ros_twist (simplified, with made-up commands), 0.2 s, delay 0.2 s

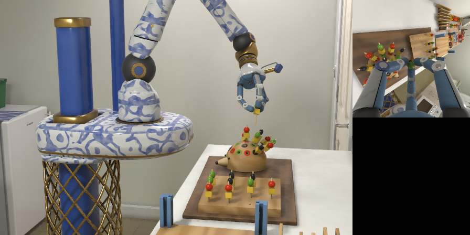R 448 -56 207, 23 -66 -72, -63 -66 41, 14, tips 0 -15 147, 12 7 146, -13 8 147. Base. Camera 558 -1656 503, -22 96 -20, 98 22 -1

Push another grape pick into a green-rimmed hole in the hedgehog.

twist: {linear: {x: -0.042, y: 0.116, z: -0.071}, angular: {x: -0.07, y: 0.11, z: 0.39}}
gripper: {position: 0.000}
thumb: {thumb_x: 0.000, thumb_y: 0.006, thumb_z: -0.005}
index: {index_x: 0.008, index_y: -0.001, index_z: 0.003}
middle: {middle_x: 0.003, middle_y: -0.006, middle_z: -0.005}
cmd_vel: {linear: {x: 0.000, y: 0.000}, angular: {z: 0.00}}
